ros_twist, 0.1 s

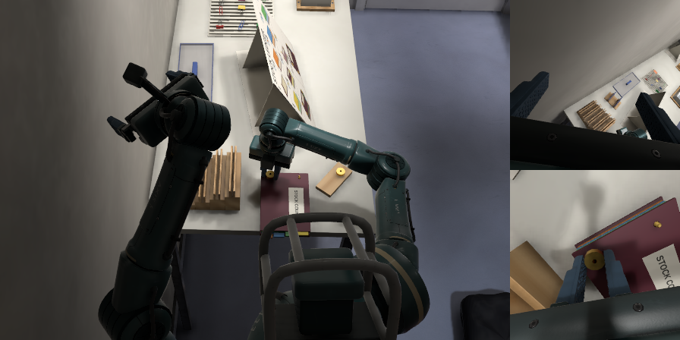R 527 -259 52, 1 0 -100, -79 -61 -1, 24. L 411 91 651, 85 4 -52, 16 -97 17, 110. Base. Camera -208 305 1331, 48 -34 -81, -55 -83 1

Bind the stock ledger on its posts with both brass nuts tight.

right_twist: {linear: {x: -0.001, y: 0.000, z: 0.000}, angular: {x: 0.02, y: -0.04, z: -2.19}}
right_gripper: {position: 0.001}
left_twist: {linear: {x: 0.000, y: 0.000, z: 0.000}, angular: {x: 0.00, y: 0.00, z: 0.00}}
left_gripper: {position: 0.110}
cmd_vel: {linear: {x: 0.000, y: 0.000}, angular: {z: 0.00}}
